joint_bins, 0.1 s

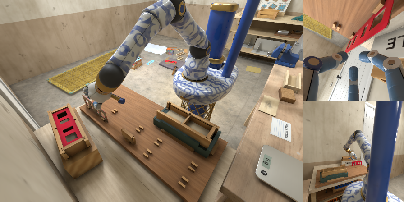R joints 7 45 6 77 -54 67 22, 620 -206 142, 1 -70 -72, 100 2 -1, 23, tips 0 -20 147, 17 10 146, -17 10 147. Torso joints 533. Base. Camera 824 308 544, -57 -50 -65, -65 76 -1

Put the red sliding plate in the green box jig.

128 129 127 126 128 128 128 42 128 128 128 128 128 128 128 128 128 128 128 128 128
